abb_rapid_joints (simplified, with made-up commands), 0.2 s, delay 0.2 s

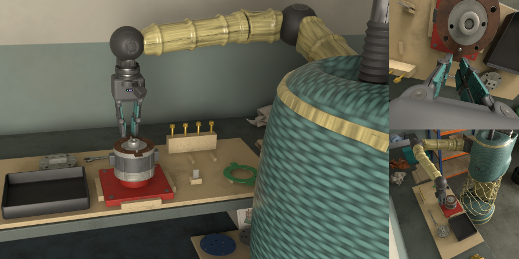R joints 105 33 80 104 102 85 -83, 713 -40 148, 0 1 -100, 46 89 1, 19. Torso joints 551. Base. Camera -247 658 642, 66 -65 -38, -69 -72 3
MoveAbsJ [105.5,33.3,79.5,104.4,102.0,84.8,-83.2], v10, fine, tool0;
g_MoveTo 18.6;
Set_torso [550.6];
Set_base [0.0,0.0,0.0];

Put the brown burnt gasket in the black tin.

MoveAbsJ [106.7,32.0,80.5,102.8,103.6,86.1,-85.4], v150, fine, tool0;
g_MoveTo 0.0;
Set_base [0.1,0.0,0.0];
